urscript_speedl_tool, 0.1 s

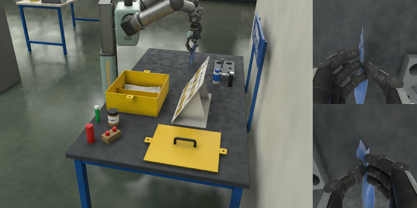R 278 748 2178, -1 100 -1, -97 -1 25, 0, tips 0 -6 145, 23 8 145, 0 10 148, -23 9 145. L 330 743 2364, 1 100 0, 97 -1 -26, 0, tips 0 3 145, 23 -19 146, 0 -14 149, -23 1 145. Base. Camera 912, 0 49 87, 100 -1 0

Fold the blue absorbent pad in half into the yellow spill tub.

speedl(in_tool([-0.008, 0.107, -0.098, 0.00, -0.01, 0.32]), a=5) # right
rq_move(255) # right
set_thumb([0.000, 0.000, 0.000]) # right
set_index([0.000, 0.000, 0.000]) # right
set_middle([0.000, 0.000, 0.000]) # right
set_ring([0.000, 0.000, 0.000]) # right
speedl(in_tool([-0.002, -0.046, -0.099, -0.01, 0.00, 0.32]), a=5) # left
rq_move(255) # left
set_thumb([0.000, 0.000, 0.000]) # left
set_index([0.000, 0.000, 0.000]) # left
set_middle([0.000, 0.000, 0.000]) # left
set_ring([0.000, 0.000, 0.000]) # left
set_base([0.000, 0.000, 0.00])
